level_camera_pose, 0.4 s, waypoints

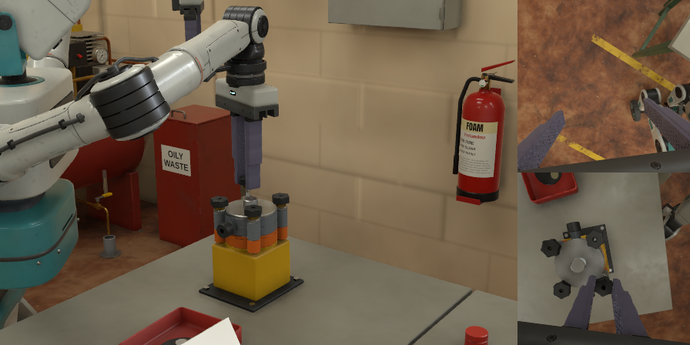R -26 392 1218, 0 100 0, -52 0 85, 26. L -153 277 1742, 0 100 0, 1 0 -100, 128. Camera 572, 0 30 95, 100 2 0
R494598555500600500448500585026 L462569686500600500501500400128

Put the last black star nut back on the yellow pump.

R493600555500600500448500585001
